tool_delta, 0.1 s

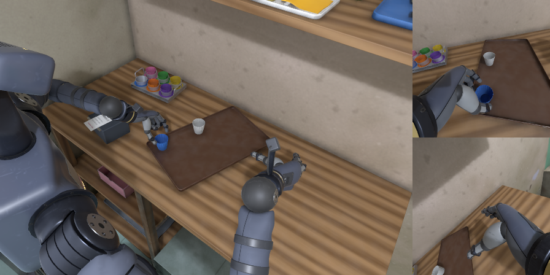R 207 596 517, -12 47 88, 99 14 6, 96, tips 15 -12 123, 21 106 124, 4 106 125, -13 107 122, -28 104 102. L -148 792 781, 42 87 -24, -49 -1 -87, 40, tips 15 -9 125, 15 -85 126, 6 -43 74, -10 -40 66, -22 -39 59. Base. Camera 863, 2 71 70, 100 -3 0

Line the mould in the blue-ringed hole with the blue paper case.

R500500500 L494500511500500500496t500497500i500503500m500500499l500500500 B500500500
